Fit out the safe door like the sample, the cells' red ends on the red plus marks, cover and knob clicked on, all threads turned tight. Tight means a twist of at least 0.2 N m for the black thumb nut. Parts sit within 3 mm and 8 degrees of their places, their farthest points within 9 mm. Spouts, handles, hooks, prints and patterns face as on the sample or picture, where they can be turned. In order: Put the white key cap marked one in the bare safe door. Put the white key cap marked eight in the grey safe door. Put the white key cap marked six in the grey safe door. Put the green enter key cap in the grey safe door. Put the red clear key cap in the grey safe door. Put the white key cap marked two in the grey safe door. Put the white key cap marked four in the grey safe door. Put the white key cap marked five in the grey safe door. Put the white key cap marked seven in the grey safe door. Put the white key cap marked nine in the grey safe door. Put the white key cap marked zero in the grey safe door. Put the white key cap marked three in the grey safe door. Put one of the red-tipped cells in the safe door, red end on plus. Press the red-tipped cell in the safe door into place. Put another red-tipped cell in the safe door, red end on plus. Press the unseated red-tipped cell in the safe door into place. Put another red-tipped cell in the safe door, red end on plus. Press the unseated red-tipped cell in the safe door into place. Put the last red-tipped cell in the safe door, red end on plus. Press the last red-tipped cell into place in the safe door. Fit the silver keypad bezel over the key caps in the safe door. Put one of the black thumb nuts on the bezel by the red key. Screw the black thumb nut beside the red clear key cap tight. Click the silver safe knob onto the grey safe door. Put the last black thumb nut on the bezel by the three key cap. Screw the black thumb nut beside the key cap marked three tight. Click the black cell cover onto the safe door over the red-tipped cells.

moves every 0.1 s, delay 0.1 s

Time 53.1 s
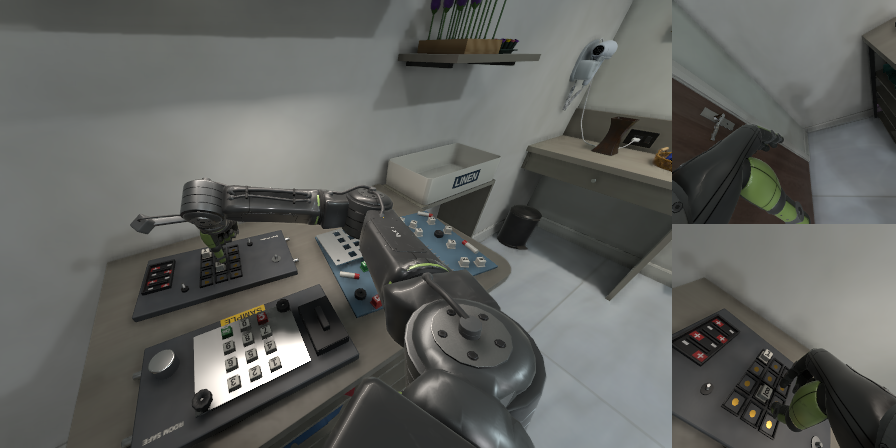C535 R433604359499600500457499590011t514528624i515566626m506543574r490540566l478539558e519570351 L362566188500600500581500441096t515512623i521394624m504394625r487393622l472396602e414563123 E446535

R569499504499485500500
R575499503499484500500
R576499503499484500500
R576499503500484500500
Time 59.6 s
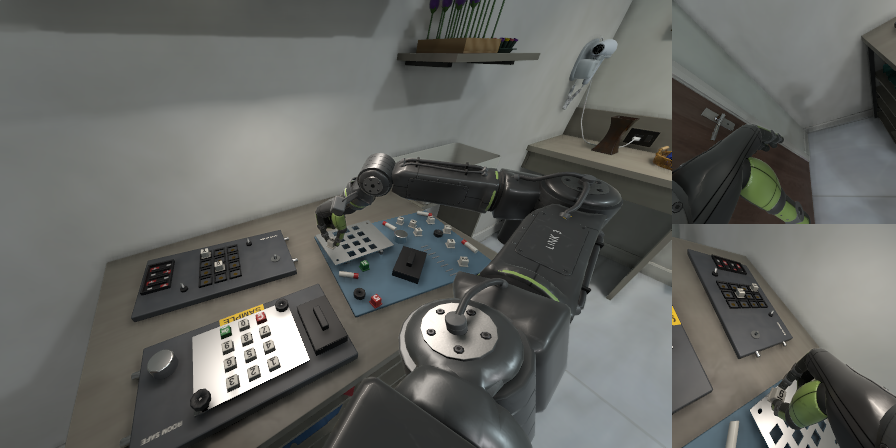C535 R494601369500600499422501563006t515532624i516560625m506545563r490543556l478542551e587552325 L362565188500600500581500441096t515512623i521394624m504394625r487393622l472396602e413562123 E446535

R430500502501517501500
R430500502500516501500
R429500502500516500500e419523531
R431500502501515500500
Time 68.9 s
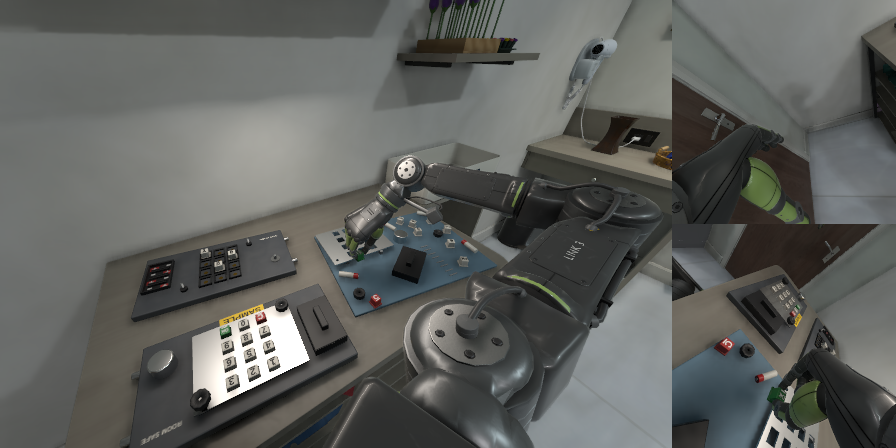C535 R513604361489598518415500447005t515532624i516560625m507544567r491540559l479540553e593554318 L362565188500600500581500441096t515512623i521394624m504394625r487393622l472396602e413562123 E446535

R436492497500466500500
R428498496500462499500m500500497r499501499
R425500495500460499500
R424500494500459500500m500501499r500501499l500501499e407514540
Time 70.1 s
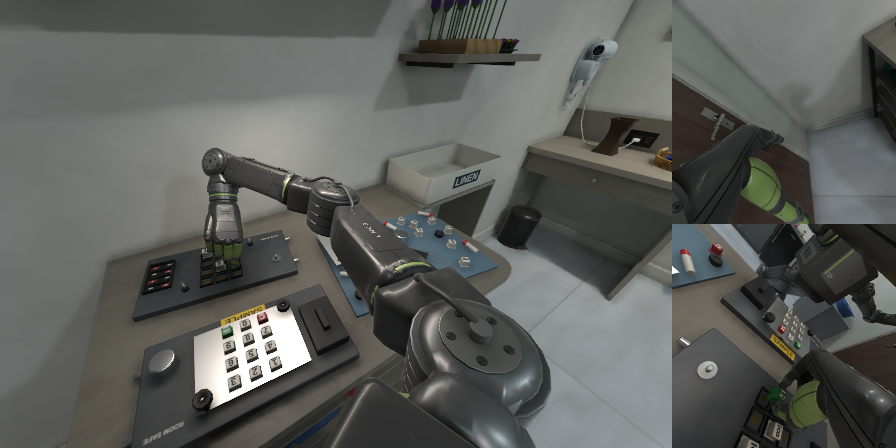C535 R439606355481598492538500407006t515532624i516560625m507545563r490542556l478542551e500565346 L362566188500600500581500441096t515512623i521394624m504394625r487393622l472396602e414563123 E446535

R500509501
R501503500500500500500
hold
hold
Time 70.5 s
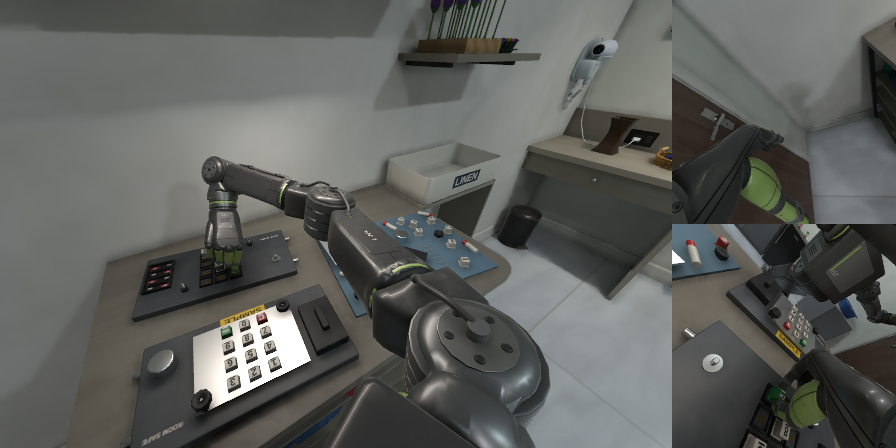C535 R438610355481598492539500408006t515532624i516560625m507545563r490542556l478542551e498567345 L362566188500600500581500441096t515512623i521394624m504394625r487393622l472396602e414563123 E446535

hold
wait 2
R503499500
hold
hold
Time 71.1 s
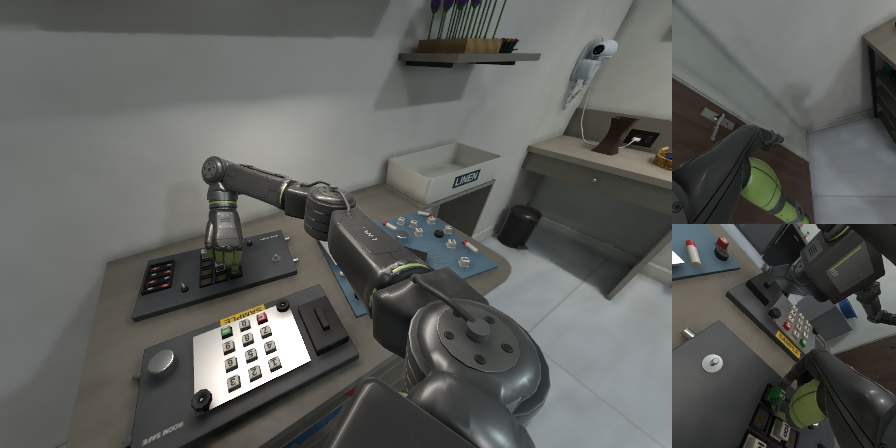C535 R439610355481598492539500408006t515532624i516560625m507545563r490542556l478542551e499567345 L362566188500600500581500441096t515512623i521394624m504394625r487393622l472396602e414563123 E446535

hold
R501500500
R501501501500501500500
R501504501
R501506500
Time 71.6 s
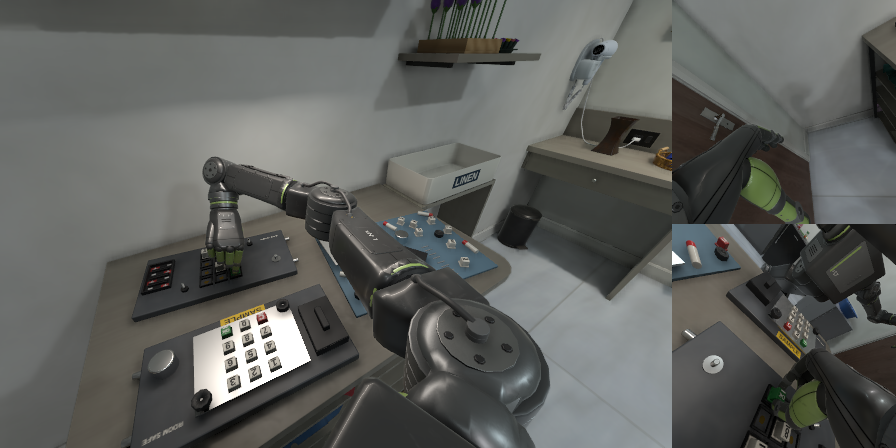C535 R439610355481598492538500408006t515532624i516560625m507545563r490542556l478542551e499567345 L362566188500600500581500441096t515512623i521394624m504394625r487393622l472396602e414563123 E446535

hold
hold
R502499500
hold
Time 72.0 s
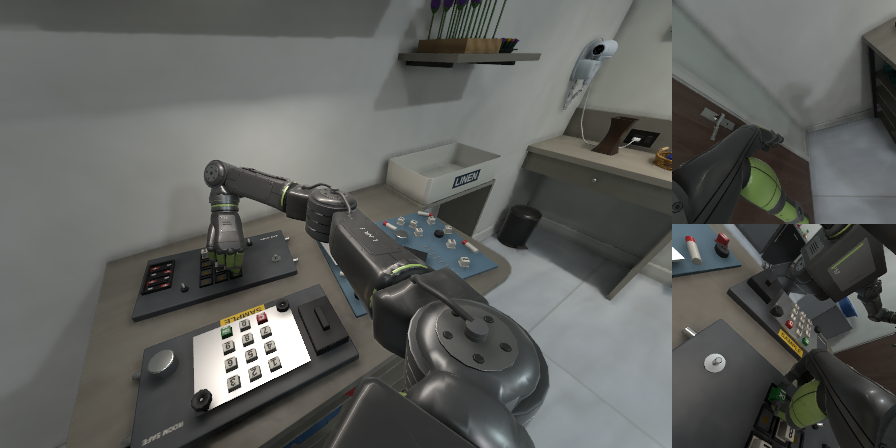C535 R439612355481598492538500408006t515532624i516560625m507545563r490542556l478542551e499568345 L362566188500600500581500441096t515512623i521394624m504394625r487393622l472396602e414563123 E446535

Rt501509498i501491498r500501500
Rt500503499i500497499r500501500
Rt500499500i500501500r500499500
Rt500497500i500503500r500499500
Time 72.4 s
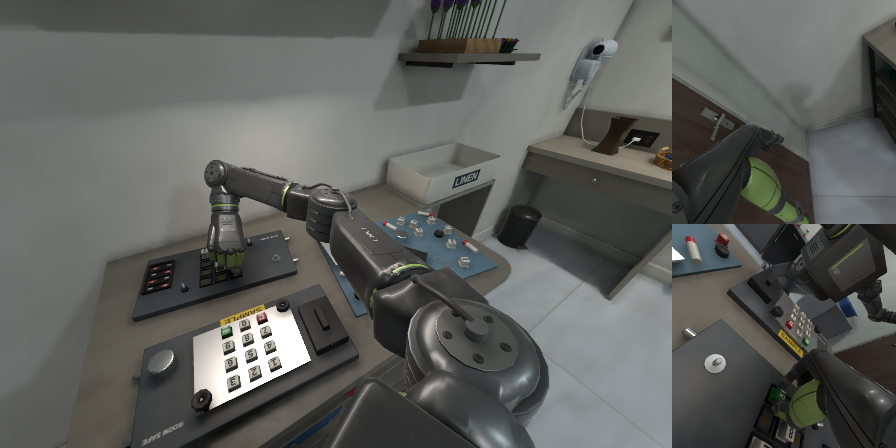C535 R439612355481598492538500408006t515532624i515561626m507545563r490543556l478542551e499568345 L362566188500600500581500441096t515512623i521394624m504394625r487393622l472396602e414563123 E446535

Rt500496500i500503500
hold
Rt500499500i499502500m500500502r500499502l500499501
Rm500498506r500499506l500499503
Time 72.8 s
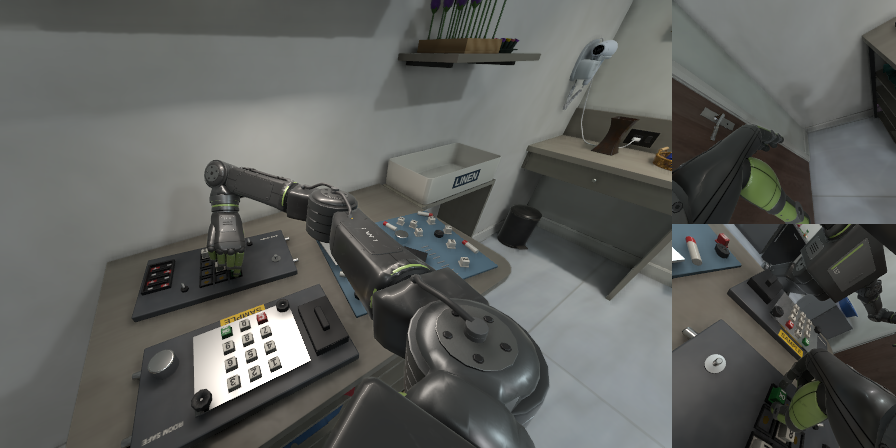C535 R439612355481598492538500408012t515528624i515564626m507545563r490542556l478542551e499568345 L362566188500600500581500441096t515512623i521394624m504394625r487393622l472396602e414563123 E446535

Ri500501500m500499504l500499504
R501497500m499499506l501497504
R501493500m499500505r500500502l501498503
R501487500m500500505r500500502l501499503e502491500
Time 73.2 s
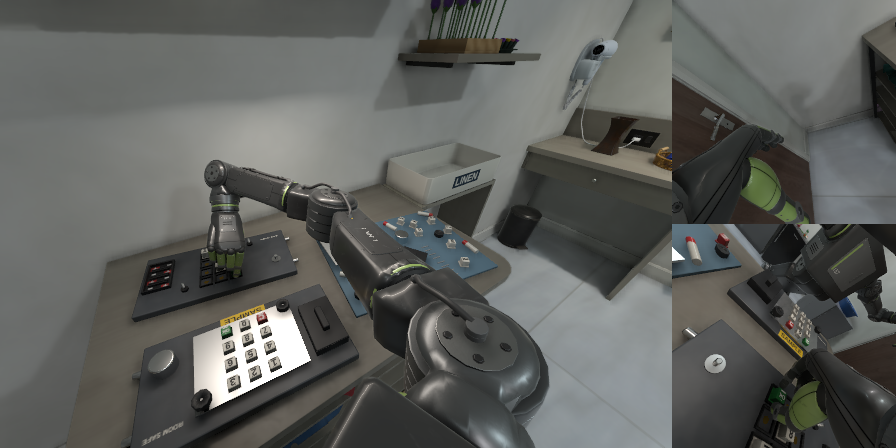C535 R439612355481598492538500408012t515528624i515566626m507544569r490541562l478540555e499568345 L362566188500600500581500441096t515512623i521394624m504394625r487393622l472396602e414563123 E446535

R502482499500501500500r500500502
R509482498500504500500m500500502r500500502
R518486496500508499500r500500502l500500502
R534491493501516498500
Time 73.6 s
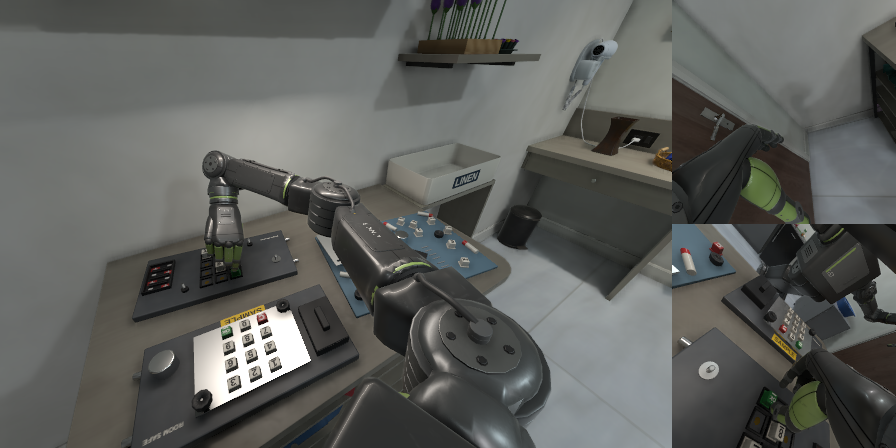C535 R440606354481598493536500407012t515528624i515566626m507543573r490541564l479539558e502565347 L362566188500600500581500441096t515512623i521394624m504394625r487393622l472396602e414563123 E446535

R549496488501522497500
R562498485500528496500e589502507
R568499482499532496500e595495497
R572499481498534495500
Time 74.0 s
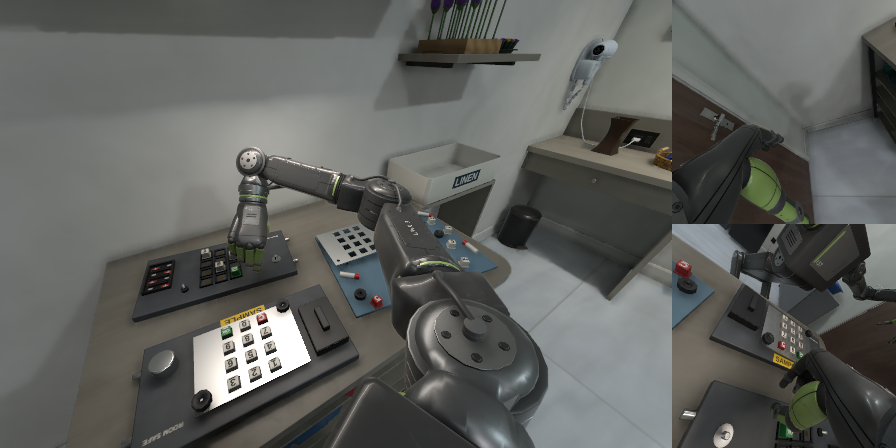C535 R459603350484599500506501400012t515528624i515566626m506543574r490541566l479539560e530566351 L362566188500600500581500441096t515512623i521394624m504394625r487393622l472396602e414563123 E446535

R572499481498534495500
R572498482497534495500
R571499483497534495500
R569499484496533496500
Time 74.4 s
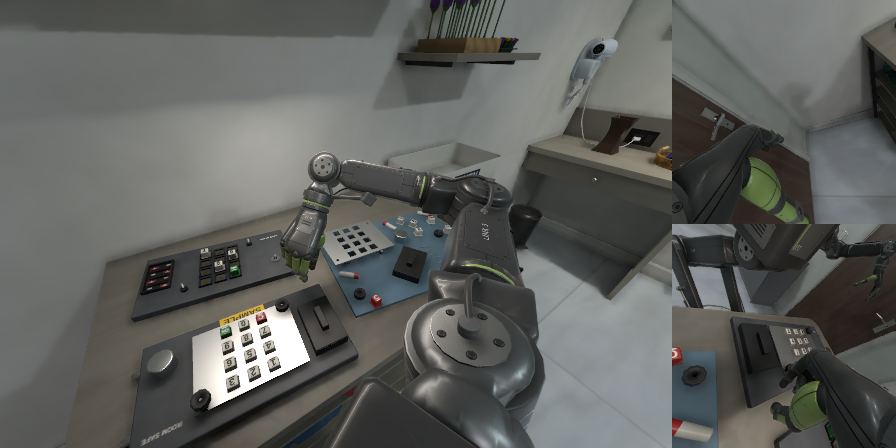C535 R489603342492600504457500410012t515528624i515566626m506543574r490541566l479539560e570561340 L362565188500600500581500441096t515512623i521394624m504394625r487393622l472396602e413562123 E446535

R564499484496530497500e561482434
R553502487497525497500
R539507491497519498500
R524513496498511498500
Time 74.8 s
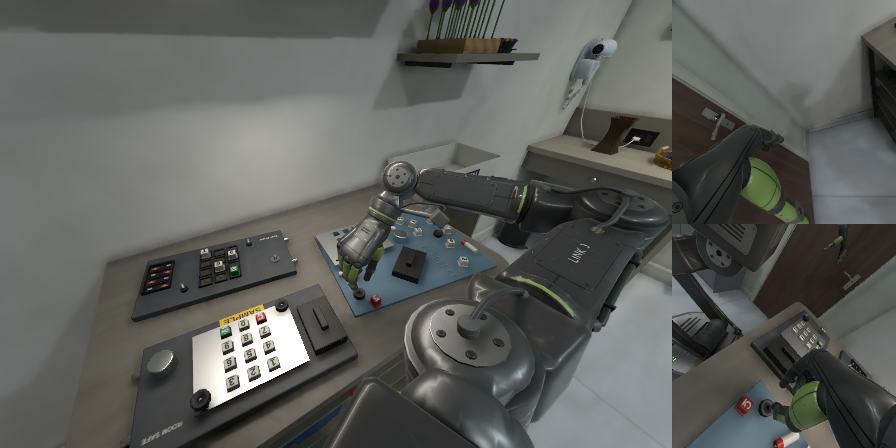C535 R516604336498600502422500437012t515528624i515566626m506543574r490541566l479539560e596553314 L362565188500600500581500441096t515512623i521394624m504394625r487393622l472396602e413563123 E446535

R511515499499505499500
R503512501
R501507501
R500503501
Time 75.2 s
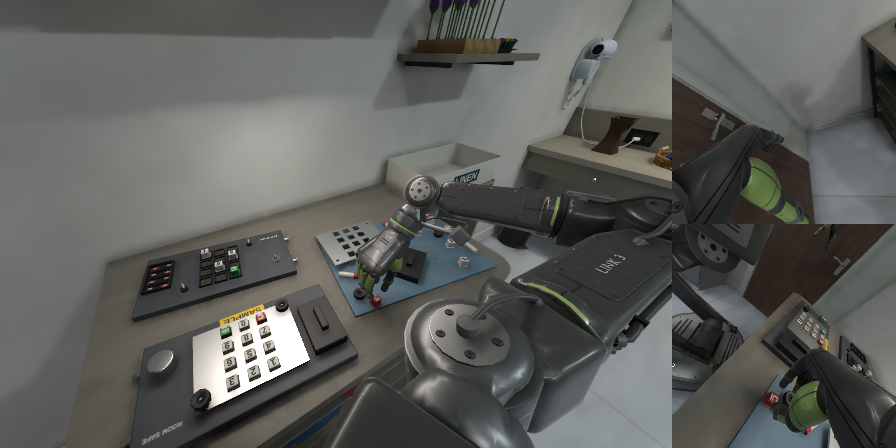C535 R523609334499600500416499446012t515528624i515566626m506543574r490541566l479539560e600551306 L362566188500600500581500441096t515512623i521394624m504394625r487393622l472396602e413563123 E446535

hold
hold
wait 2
R497500501
hold
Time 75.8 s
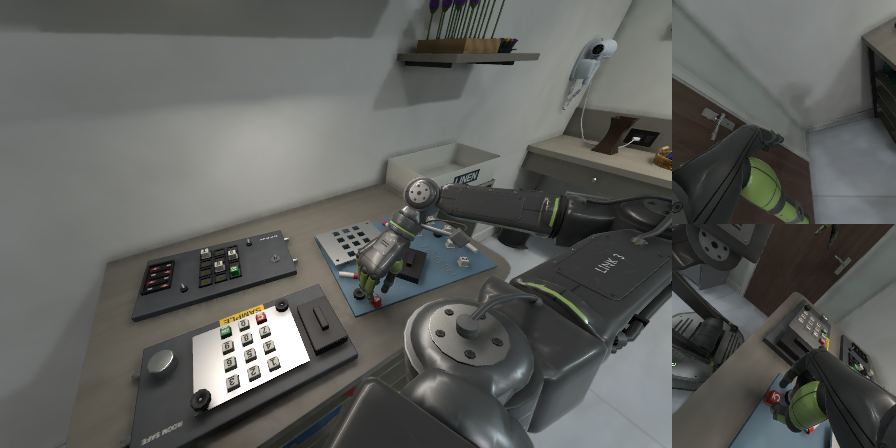C535 R523610334500600500416499446012t515528624i515566626m506543574r490541566l479539560e600551306 L362566188500600500581500441096t515512623i521394624m504394625r487393622l472396602e413563123 E446535

hold
hold
R499504501t501499500i500501500
R499508501
